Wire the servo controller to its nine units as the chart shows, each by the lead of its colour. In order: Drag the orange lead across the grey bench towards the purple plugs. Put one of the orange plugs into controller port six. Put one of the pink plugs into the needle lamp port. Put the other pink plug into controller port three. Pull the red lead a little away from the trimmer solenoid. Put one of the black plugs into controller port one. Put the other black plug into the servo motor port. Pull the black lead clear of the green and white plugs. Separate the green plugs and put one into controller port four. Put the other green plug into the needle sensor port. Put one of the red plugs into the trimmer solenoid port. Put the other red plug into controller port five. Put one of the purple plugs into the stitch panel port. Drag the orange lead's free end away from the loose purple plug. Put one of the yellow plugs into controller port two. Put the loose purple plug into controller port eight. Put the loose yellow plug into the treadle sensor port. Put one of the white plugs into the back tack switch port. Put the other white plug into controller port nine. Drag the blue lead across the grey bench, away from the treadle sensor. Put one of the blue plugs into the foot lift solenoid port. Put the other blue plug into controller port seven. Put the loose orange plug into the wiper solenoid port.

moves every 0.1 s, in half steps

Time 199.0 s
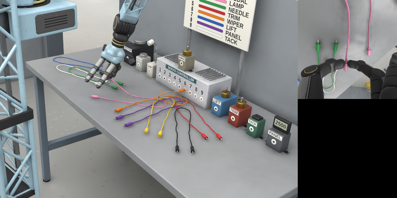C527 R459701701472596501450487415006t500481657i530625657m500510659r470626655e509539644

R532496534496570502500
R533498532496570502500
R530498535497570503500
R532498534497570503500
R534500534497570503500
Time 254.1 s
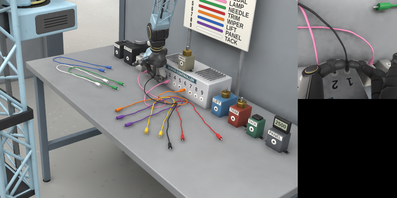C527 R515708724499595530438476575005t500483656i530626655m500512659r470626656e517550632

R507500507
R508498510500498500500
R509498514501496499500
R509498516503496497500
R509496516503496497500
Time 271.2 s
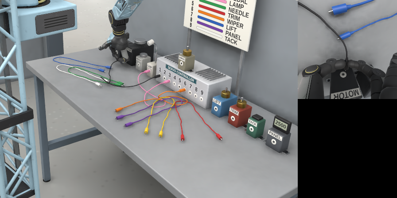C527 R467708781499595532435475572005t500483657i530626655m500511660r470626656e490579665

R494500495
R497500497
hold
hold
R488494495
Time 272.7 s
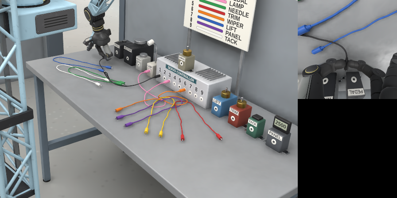C527 R448709789516596522441491580005t500483658i530626655m500511660r470626656e466578682

hold
R503514500
R503528500
R501532499
R499526499
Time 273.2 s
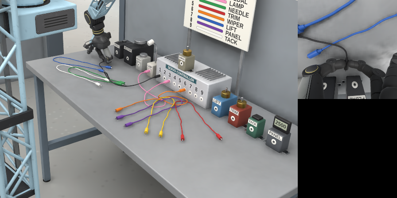C527 R448715789517596522441492580005t500483658i530626655m500511660r470626656e463582683

hold
R500504500
R500504500
hold
Rt500508496m500488493
R500504500t500503499m500495498
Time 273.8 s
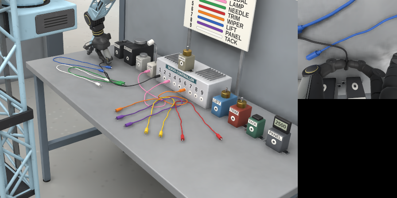C527 R448715789517596523441491580005t500483657i530626655m500511660r470626656e463583683

R500506500t500499500m500500501
R500504500m500501500
R500500500t500499500
R501482499t500499500m500501500
R500460497500494500500t500496500m500503500e524472494
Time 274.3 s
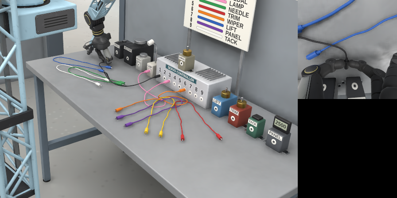C527 R448714789517596522441491580008t500481657i530626655m500513661r470626656e463582683

R498442496500476500500t500493500i500499500m500508499e540460488
R495444493500460500500t500493500i500499501m500509499r500499501
R496456496501460501500t500496501i500499501
R496474496499470501500t500499500i500502498m500504500
R499488499i500501499
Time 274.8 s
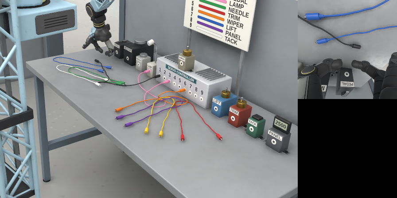C527 R447702788510596527421491561024t500475658i530624657m500522660r470625656e473572679

R500498500499496501500t500501500
hold
Ri500502498
hold
hold
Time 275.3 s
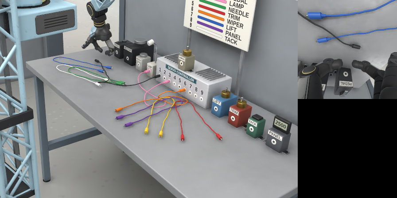C527 R447702788509596527420491560023t500476658i530623658m500522660r470625657e473572679

R499498499500492500500
R499496499500482500500
R496494499500466500500e519504485
R493492496500448500500
R490490496500440500500
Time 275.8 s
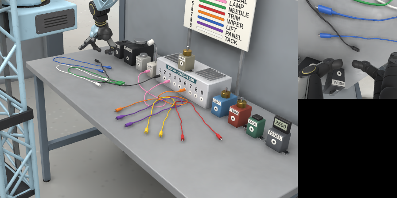C527 R445701788501596528406492533023t500476658i530623659m500522660r470625657e476573677

R491488498499440501500e524516479
R491490498499440501500e523524478
R493492499500440503500
R491492498501442501500
R490490499500440500500e505528488
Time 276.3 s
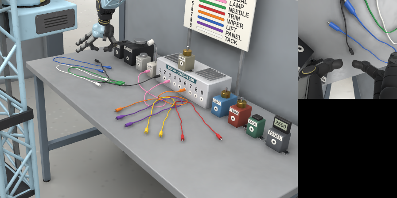C527 R443698787487596525402492480023t500476658i530623659m500522660r470625657e481577673

R491490498500440500500e501540493
R491494498499438501500e493540496
R491494498499438501500e485530502
R489496498500436500500e478524510
R491506498500442500500
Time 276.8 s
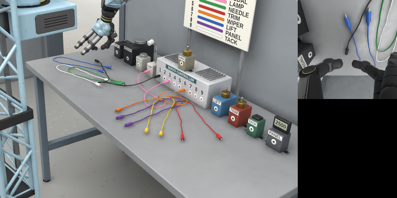C527 R440696787476596513429492430023t500476658i530623659m500522660r470625657e479585672

R491516498499450501500
R494524500500468500500
R497528500500486500500
R499520499
hold
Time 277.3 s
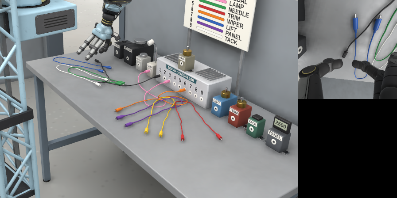C527 R439702787473596508444491418023t500476658i530623659m500522660r470625657e472591675

hold
hold
R500510500500502500500
R499524501501506499500
R496538502501510499500
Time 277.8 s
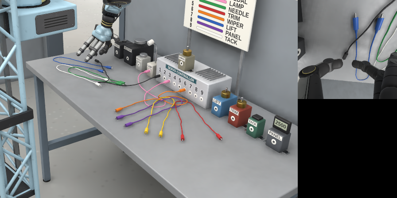C527 R439705787474596509441492419023t500476658i530623659m500522660r470625657e471592675

R496546502500510500500
R497546500500508500500e479534500
R499542501
R500532500
R500520500
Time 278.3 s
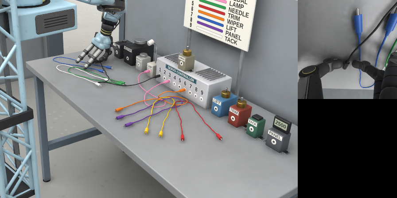C527 R439715787474596510438491422023t500476657i530623659m500522660r470625657e465599676

R500510500
R500508497500502500500t500499501
R500506497t500499502
Rt500498502
Rt500500502i500502498m500499500
R500504497t500503501m500495500
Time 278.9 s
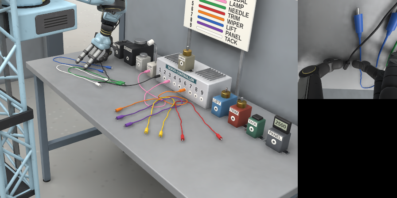C527 R439715787475596511437492423023t500477657i530623659m500522660r470625657e465599676

R501502499
Rt500504501m500495500
R499504499t500503501m500495500
Rm500495500
R499506499t500502501m500495500
